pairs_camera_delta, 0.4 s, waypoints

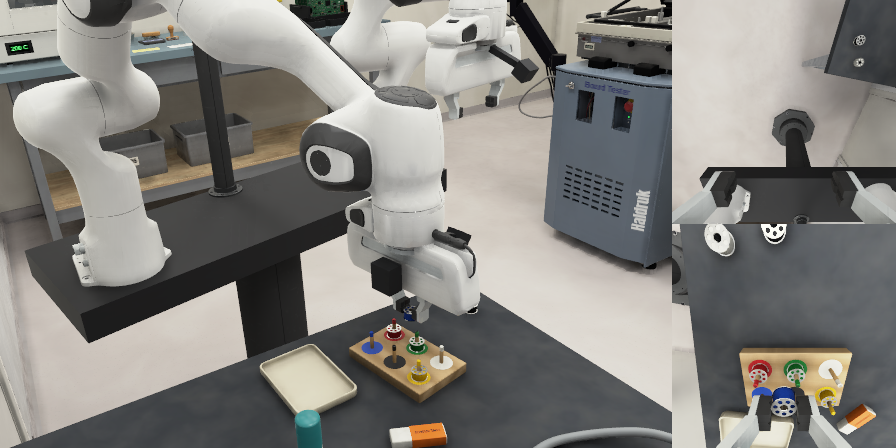R 99 109 811, 7 91 41, 64 27 -72, 19. L 229 -197 1017, 6 91 42, -77 31 -56, 80. Camera 516, -6 -91 -42

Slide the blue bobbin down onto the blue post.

R: position x=-51 y=+13 z=-2 rotation rx=+0.2 ry=+0.0 rz=+0.3 grip=-10 | L: position x=+0 y=+0 z=+0
